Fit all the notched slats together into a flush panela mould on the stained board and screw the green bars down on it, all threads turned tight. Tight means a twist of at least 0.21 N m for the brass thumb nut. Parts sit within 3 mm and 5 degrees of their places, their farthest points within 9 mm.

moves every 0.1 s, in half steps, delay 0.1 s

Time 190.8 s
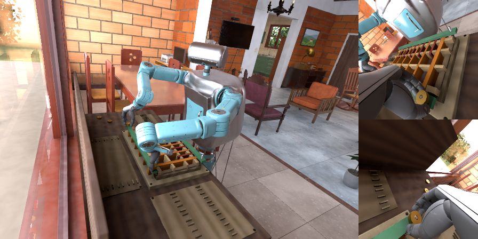C523 R443628510500600500414500551029t515525624i524568626m506568626e456560565 L490628419500600499499499400029t515474624i525430626m506431626e548572422

R500500503500396500500t500499500i500503500 L503500500500394500500t500502500
R500500503500394500500m500501500 L503498500500394500500i499500500
R500500503499396498500e479492593 L503500500501396502500t500502500
R500500500499400498500 L501500502501398502500e588486497
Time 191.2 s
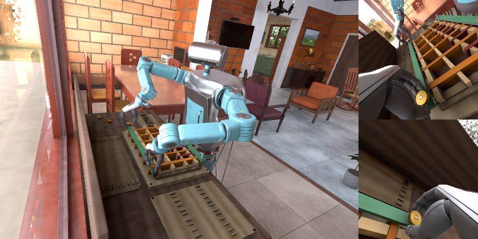C523 R443628510500600500403500476033t515523624i524571626m506571626e451555581 L491627418501600499568499427032t515476624i524429626m506429626e570571417

R500498500500408500500t500499500 L501500502500406500500
R498498501500416500500 L501500502500416500500
R498502501502422499500e499496546 L501502502501422502500
R497502500500430497500e503484528 L498500501501428502500
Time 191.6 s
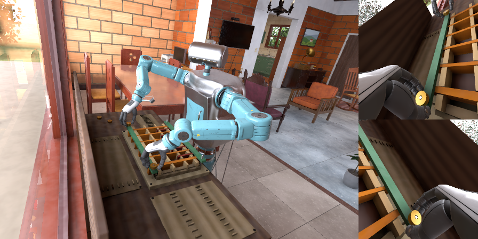C523 R443628511500600501438500421034t515522624i524572626m506571626e449554597 L491628419501600499599499485034t515478624i524429626m506429626e584568416

R497500500499436498500 L500500500501434502500
R497498500498438501500 L500500500500436500500
R499498498498436501500e494530512 L500500500500436500500
R499500498500436500500e489562516 L497498500500436500500
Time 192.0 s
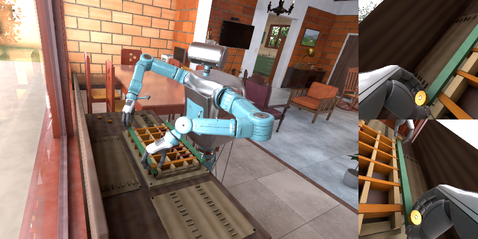C523 R443628510500600500481500402034t515522624i524572626m506571626e449553601 L491628419501600500594500533034t515478624i524429626m506429626e586568416

R500502500500436500500e489584508 L497500500500436500500
R500502500500430500500e492592493 L498500501500430500500
R500500500500416500500e497586465 L500500500500418500500
R500502500500404500500 L500500500500406500500
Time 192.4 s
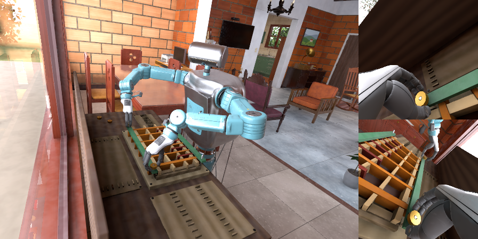C523 R443628510500600500530500405034t515522624i524572626m506571626e447568602 L491627419500600500567500574034t515478624i524429626m506429626e579567416

R500500500500398500500 L497502500500398500500
R500500500498398501500 L498502501500398500500e403498517
R502500499498410501500 L500500500500410500500
R502500499501428502500t500504500i500494500m500495500 L500500500500428500500t500497500i500505499m500505499
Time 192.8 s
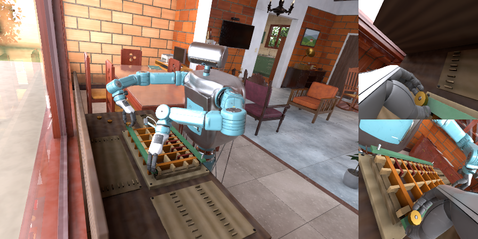C523 R443628510501600499586499449034t515522624i524572626m506571626e448577586 L491628419500600500501500600034t515478624i524429626m506429626e561567418

R499498498502448503500t500505500i500493500m500494500 L500500500500450500500t500496500i500507499m500506499
R499498498502468503500i500493499 L501500502500470497500i500506500
R498500501501490502500t500504500i499493499m500494499 L500500503500490497500t500496500i500504500m500505500
R498500501501508502500t499500500i499498500m500499500 L498500501500508500500t500499500i500499500m500501500
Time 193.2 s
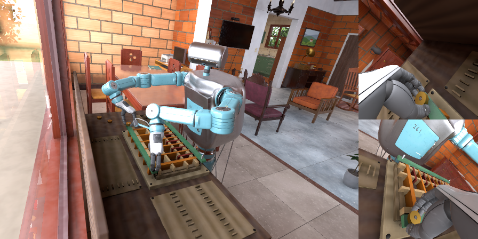C523 R443628510500600500598500479025t515525624i524566626m506566626e452577572 L491627419500600500469500595026t515475624i524434626m506433625e551568421

R498500501500528500500t500504499i499496499m500498499e488496534 L498500501500528500500t501496499i499502499m500502499
R498502501500550500500t501508498i499495498m500496498 L500502500500550500500t501492498i499504499m500504498
R498502501501580502500t501511497i499494498m500495498 L500502500500578500500t501491498i499505499m500505498e570490480
R498500501501602502500 L500500500501602502500t500491498i499506499m500505498
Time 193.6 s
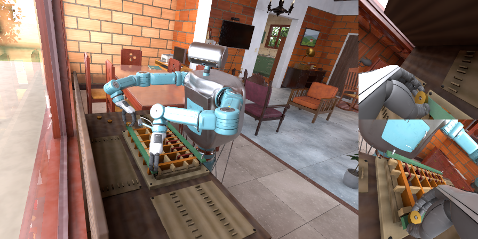C523 R443628510500600500589500454023t515527624i524565625m506565625e450577579 L491628419501600500495500600024t516473624i524435625m506434625e555568420

R498500501498612501500 L500500500501612502500
R498500501497612500500t502508498e492462590 L500500500500608500500
R498500501497598500500 L500500500500596500500
R500500503497584500500 L500500500501582502500e563498501
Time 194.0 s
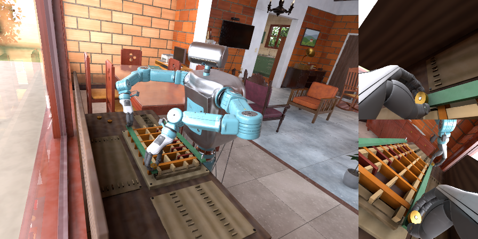C523 R443628510499600501530501405023t515527624i524565625m506565625e447573600 L491628419501600500567500574023t516473624i523435625m506435625e575568416

R501500502500576500500 L500500500501576502500
R501500502500574500500e503456500 L500500500500574500500
R501500502500572500500 L502500499500572500500
R501500502498572501500 L500500497500572500500
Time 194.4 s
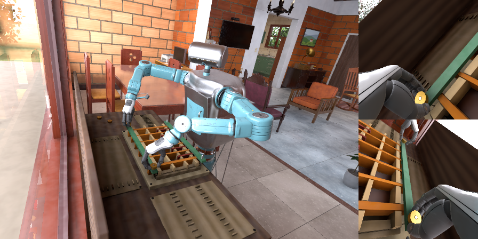C523 R443628510500600501476501403023t515527624i524565625m506565625e448563604 L491628419501600500596499527023t516473624i523435625m506435625e585568416

R501500502498574501500e500496473 L500500497498574501500
R502500499498578501500 L499500498498576501500t498491498m500504499
R502500499500580500500e501498447 L499500498500580500500
R500500500500588500500 L499500498500588500500
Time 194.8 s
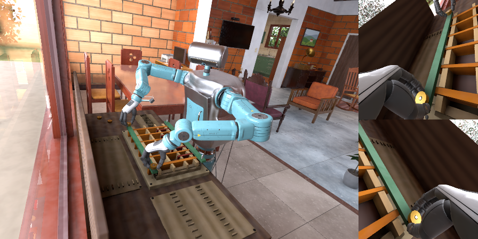C523 R443628510500600500428500430023t515527624i524565625m506565625e448562599 L491628419500600500596500474023t517473624i523435625m506435625e585569416

R502500499500596500500e508502420 L499500498500596500500
R502500499500604500500 L499500498500604500500
R502500499501608502500e522510402 L499500498500612500500t496491498i500505498
R500500497503612500500 L497502500499616498500
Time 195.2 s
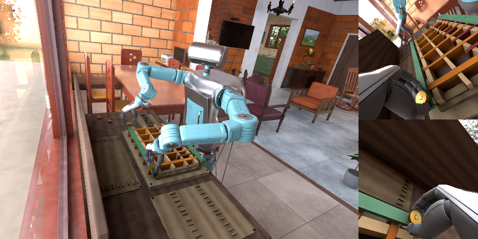C523 R443628510501600499400500494023t515527624i524565625m506565625e449563584 L491628419500600500556500417023t517472624i524434626m506435625e571571416

R500500497502612499500e532516409 L497502500497614500500
R502500499500598500500e533494423 L498500501499600498500
R502500499501580502500e532482439 L498500501499580498500
R502500499501556502500e525484457 L498500501499556498500
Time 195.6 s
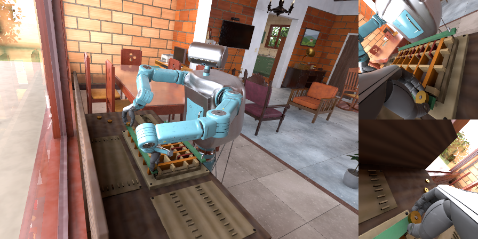C523 R443628510500600500423500564023t514527624i524565625m506565625e455565566 L491628419499600501483500401023t515472624i525434625m506435625e548573422

R500500497500534500500e518486474 L500500500499538498500
R500500497499518498500 L500500500498520497500
L498500501498508497500
R500500500500500500500t503509498 L498500501
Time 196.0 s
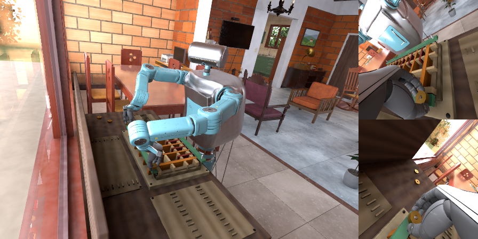C523 R443628510500600500441500580023t514527624i524565625m506565625e459562559 L491628419499600501461500408023t515472624i525434625m506434625e540573426

hold
L500500500500500500500
hold
hold
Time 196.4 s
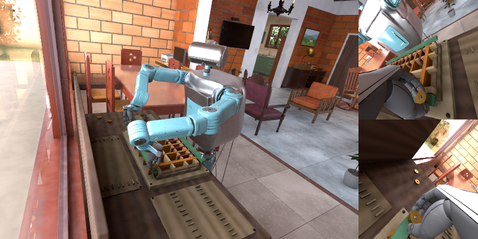C523 R443628510500600500440500580023t515527624i524565625m506565625e459562559 L491628419499600501461500408023t515472624i525434625m506434625e540573426

Lt498494498i498507498
Rt503508498
R500500497500498500500t501504499i500497499m500498499 L498500501499498498500t499497499i499503499m500502499
R500500497500494500500t499500500i500501500m500501500 L498500501498494497500t500500501i501500500m500499500
R499500498500488500500t500499500 L498500501498490497500t500501500i501499500
R499500498500484500500t500498500i500501500m500501500 L498500501499486498500t500501500i500498500m500498500
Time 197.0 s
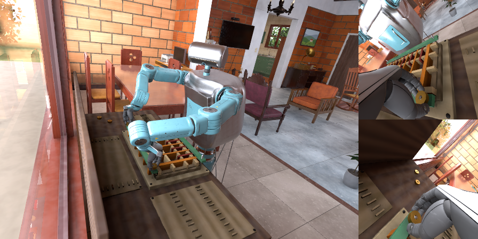C523 R443628510500600500438500579024t515527624i524566626m506566625e459562559 L491628419499600501463500407024t515472624i524433625m506434625e540573426

R500500500500468500500t500497500i500502500m500502500 L500500500500468500500t500502500i500498500m500498500
R500500500500448500500t500496500i500503500m500503500 L502500499499446498500t500503500i500497500m500497500
R500500500500426500500t500497500m500503500e480474547 L502500499499426498500t500503500m500497500
R500500500500410500500t500499500i500503500m500503500 L503500500500410500500i500499500e594496465
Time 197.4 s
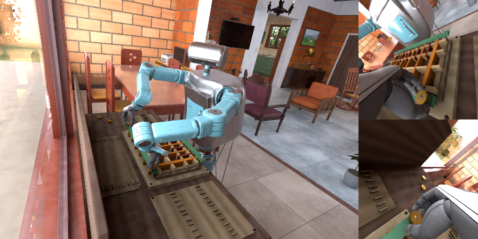C523 R443628510500600500421500562029t515524624i524568626m506568626e457560563 L490628419500600499486499401029t515474624i525431625m506431625e546573423

R501500502500402500500 L503498500501400502500t500502500i499500500
R501500502499398498500 L503498500501398502500i499500500m500499500
R500500503500398497500e478484588 L500500500501398502500e602490487
R498500501500398500500 L500500500501398502500
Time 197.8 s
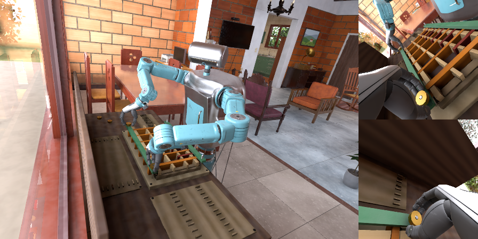C523 R443628510500600500400500496033t515523624i524571626m506571626e452555578 L491628418500600499553499415033t514477624i524429625m506429625e567573417

R498500501500404500500 L501500502501402502500
R498500501500412500500e492500570 L501500502501410502500
R498500501500418500500 L501500502501418502500
R500500500499424498500 L500500500502424499500
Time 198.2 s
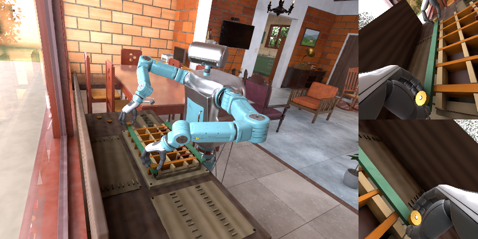C523 R443628510500600500427500432033t515523624i524571626m506571626e449554595 L491628419500600499596500470034t514477624i524429625m506429625e583570416

R500500500499430498500e505482521 L500500500502428499500e506490501
R497500500500432500500 L498500501500432500500
R499498498500434500500e497514510 L498500501501434502500
R499500498500438500500t500501501i499497500m500498500e489556518 L500500500501436502500t501499500i500501500m500502500
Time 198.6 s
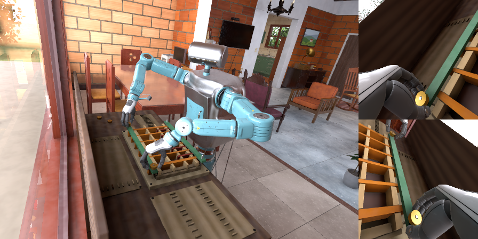C523 R443628511500600500471500404033t515523624i524571626m506571626e450551600 L491628419501600500597499523034t514477624i524429625m506429625e586569416

R497500500500448500500t500504501i499494500m500494500 L499500498500448500500t501495500i500505500m500505500
R500500500500462500500 L499498498500462500500
R503500500500478500500t500506500i500494500m500494500 L500500500500480500500t500496500i500505500m500505500
Rt500503500i500499500m500494500 Lt500501500i500505500m500505500
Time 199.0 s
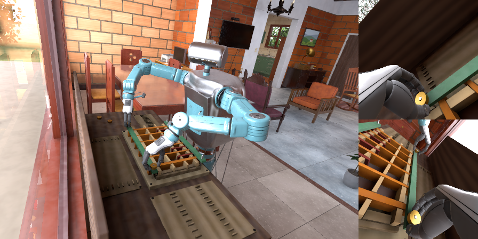C523 R443628510500600500508500400027t515525625i523567626m506567626e448561602 L491628419500600500582500557027t515475624i524433625m506432625e582569416

R500500500500498500500t501505499i500497499m500498499 Li500505500m500505500
Rt501514496i499493498m500494497 L500500500500500500500t501496499i499501499m500501499
Rt502520494i499490497m500492496 Lt502484496i499504498m500505497
R501500502 Lt502475493i498509497m500509496
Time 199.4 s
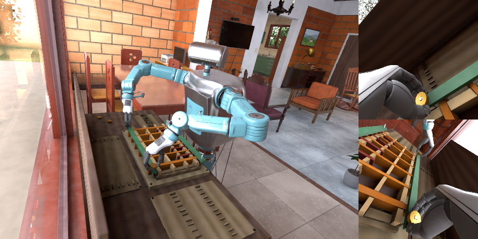C523 R443628510500600500512500401023t515527625i524565626m506565626e448562602 L491628419500600500580500560025t515475624i524436626m506436626e581569416

Rt502520494i499489497m499490496 Lt503474491i498512496m499511495
Ri498489497 L500500500500508500500m499512495
Rt502523492i498488496m499489495 L499500498500518500500i498512496
Ri498488496 L499500498500530500500
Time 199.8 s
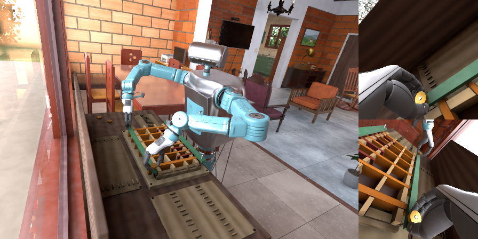C523 R443628510500600500512500401021t515528624i524565625m506564625e448562603 L491628419500600500581500559021t515472624i524436625m506436625e582569416

R500500500t502524492i498487496m500489495 L499500498500540500500t502475492
Rm500488495 L500498500500546500500
L500498500500548500500
Rt502525491 L499500498498548501500
